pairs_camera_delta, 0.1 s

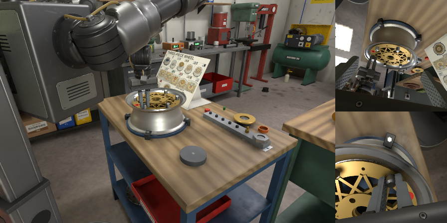R -99 -31 862, 1 90 43, -93 17 -34, 16. L -267 -305 1042, 44 89 -9, 72 -30 62, 110. Base. Camera 477, -1 -90 -43

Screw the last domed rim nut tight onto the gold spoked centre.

R: position x=+0 y=-1 z=+0 grip=+15 | L: position x=+0 y=+0 z=+0 | base forward=+0 left=+0 turn_left=+0.0
